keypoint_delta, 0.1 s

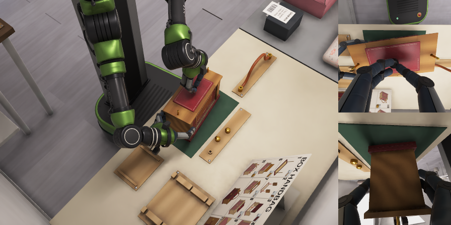R -15 1167 638, 42 59 69, -85 0 53, 95, tips 0 -56 145, 12 56 146, -12 56 147. L 42 1067 727, 0 100 -1, 71 0 71, 4, tips 0 11 146, 12 -10 146, -12 -10 146. Base. Camera 2039, -4 86 50, 100 4 0

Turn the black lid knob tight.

R500500500487499508512500492t500506501i500496501m500496500 L500504499500500491498500511t500500500i500500500m500499500 B500500500
